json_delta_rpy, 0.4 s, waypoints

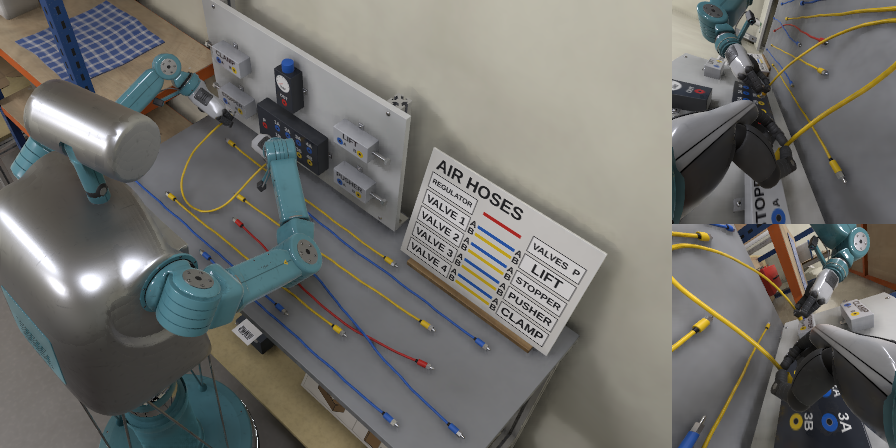R 576 129 106, 44 12 -89, 8 98 17, 0, tips 18 37 107, 19 54 109, 6 45 63. L 576 323 113, 44 0 -90, -8 100 -4, 0, tips 17 -37 106, 19 -54 108, 7 -45 63. Base. Camera -204 -852 1337, 46 44 -77, 69 -72 0

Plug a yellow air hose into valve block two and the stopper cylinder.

{"right": {"position": {"x": 11.0, "y": 4.8, "z": -1.9}, "thumb": {"thumb_x": -0.2, "thumb_y": 5.2, "thumb_z": -2.3}, "index": {"index_x": 1.7, "index_y": -5.3, "index_z": -3.3}, "middle": {"middle_x": 0.0, "middle_y": 0.1, "middle_z": 0.0}}, "left": {"position": {"x": 11.1, "y": 0.1, "z": -2.6}, "thumb": {"thumb_x": 1.1, "thumb_y": -4.2, "thumb_z": -2.2}, "index": {"index_x": 1.0, "index_y": 5.0, "index_z": -2.9}, "middle": {"middle_x": 0.0, "middle_y": -0.2, "middle_z": -0.7}}}
